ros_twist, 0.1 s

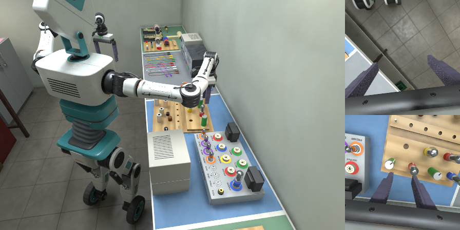R 383 -557 187, 0 0 -100, 88 48 0, 47. L 479 177 283, 0 0 -100, 0 100 0, 128. Base. Camera -626 -763 916, 71 29 -64, 38 -93 -1

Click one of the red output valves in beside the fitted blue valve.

right_twist: {linear: {x: 0.099, y: 0.062, z: -0.117}, angular: {x: 0.00, y: 0.00, z: 0.00}}
right_gripper: {position: 0.047}
left_twist: {linear: {x: 0.000, y: 0.000, z: 0.000}, angular: {x: 0.00, y: 0.00, z: 0.00}}
left_gripper: {position: 0.128}
cmd_vel: {linear: {x: 0.000, y: 0.000}, angular: {z: 0.00}}
